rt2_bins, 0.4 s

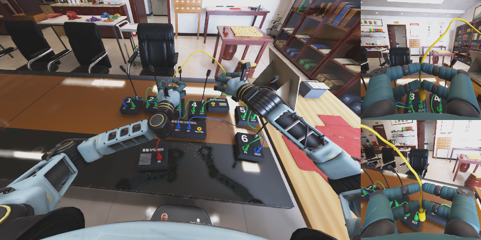R 621 -147 312, 91 37 -18, 37 -93 0, 0, tips 19 -8 109, 19 9 109, -19 8 109, -19 -8 109. L 577 63 312, 99 -9 11, -9 -100 0, 0, tips 19 6 109, 19 -7 110, -19 -8 110, -19 8 110. Base. Head 4 50. Camera 130 1 599, 64 5 -77, 7 -100 0

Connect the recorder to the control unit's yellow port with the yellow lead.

0 128 129 128 128 128 128 255 128 128 128 128 128 128 128 128 128 128 128 128 128 129 128 128 128 128 255 128 128 128 128 128 128 128 128 128 128 128 128 127 122 127 128 128
